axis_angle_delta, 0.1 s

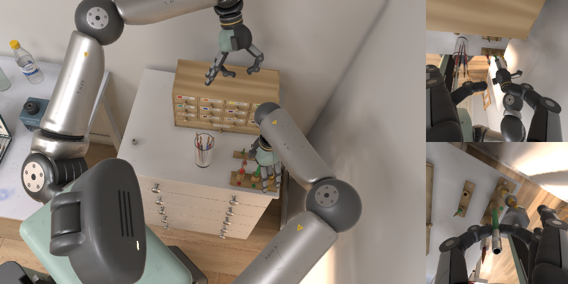R 553 -30 125, -2 -5 -100, -41 -91 5, 6, tips 0 -15 128, 23 78 145, 0 9 131, -23 78 145. L 620 156 365, -10 -47 -88, 69 -67 28, 31, tips 0 25 129, 23 -100 132, 0 -23 131, -23 -98 133. Base. Camera 86 -195 1125, 37 30 -88, 70 -71 5

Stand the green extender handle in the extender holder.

right position: -0.1 0.1 -0.3; gripper: 0.0; thumb: 0.0 1.1 -0.6; index: 0.0 0.0 0.0; middle: 0.0 -1.9 -1.4; ring: 0.0 0.0 0.0
left position: 0.0 0.0 0.0; gripper: 3.1; thumb: 0.0 0.0 0.0; index: 0.0 -0.4 -0.3; middle: 0.0 0.0 0.0; ring: 0.0 -0.5 -0.5
base: 0.0 0.0 0.0
